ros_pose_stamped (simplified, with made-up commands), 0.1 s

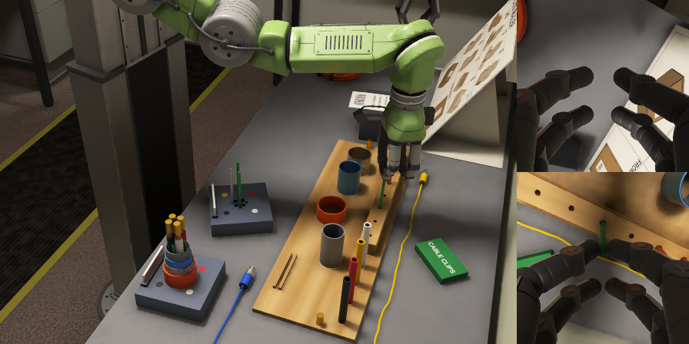R 551 1 929, 0 0 -100, -62 78 0, 4, tips 18 -9 147, 18 11 147, -18 9 147, -18 -9 147. L 354 575 957, 0 -1 -100, 82 58 0, 15, tips 18 16 147, 18 -15 147, -18 -15 147, -18 15 147. Base. Camera 841 -904 1626, -44 66 -61, 83 55 0
right_pose: {position: {x: 0.5506, y: 0.0005, z: 0.9290}, orientation: {x: -0.329, y: 0.944, z: -0.001, w: 0.001}}
right_gripper: {position: 0.0036}
right_thumb: {thumb_x: 0.0184, thumb_y: -0.0091, thumb_z: 0.1470}
right_index: {index_x: 0.0184, index_y: 0.0105, index_z: 0.1469}
right_middle: {middle_x: -0.0184, middle_y: 0.0093, middle_z: 0.1469}
right_ring: {ring_x: -0.0184, ring_y: -0.0094, ring_z: 0.1467}
left_pose: {position: {x: 0.3542, y: 0.5750, z: 0.9573}, orientation: {x: 0.461, y: 0.888, z: -0.003, w: 0.003}}
left_gripper: {position: 0.0150}
left_thumb: {thumb_x: 0.0184, thumb_y: 0.0155, thumb_z: 0.1466}
left_index: {index_x: 0.0184, index_y: -0.0154, index_z: 0.1468}
left_middle: {middle_x: -0.0184, middle_y: -0.0154, middle_z: 0.1468}
left_ring: {ring_x: -0.0184, ring_y: 0.0154, ring_z: 0.1468}
base: {forward: 0.0000, left: 0.0000, turn_left: 0.000}

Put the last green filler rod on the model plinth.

right_gripper: {position: 0.0000}
right_thumb: {thumb_x: 0.0184, thumb_y: -0.0054, thumb_z: 0.1468}
right_index: {index_x: 0.0184, index_y: 0.0066, index_z: 0.1467}
right_middle: {middle_x: -0.0184, middle_y: 0.0052, middle_z: 0.1468}
right_ring: {ring_x: -0.0184, ring_y: -0.0059, ring_z: 0.1467}
left_gripper: {position: 0.0152}
left_thumb: {thumb_x: 0.0184, thumb_y: 0.0162, thumb_z: 0.1459}
left_index: {index_x: 0.0184, index_y: -0.0157, index_z: 0.1469}
left_middle: {middle_x: -0.0184, middle_y: -0.0157, middle_z: 0.1469}
left_ring: {ring_x: -0.0184, ring_y: 0.0157, ring_z: 0.1469}
base: {forward: -0.0001, left: -0.0001, turn_left: 0.000}
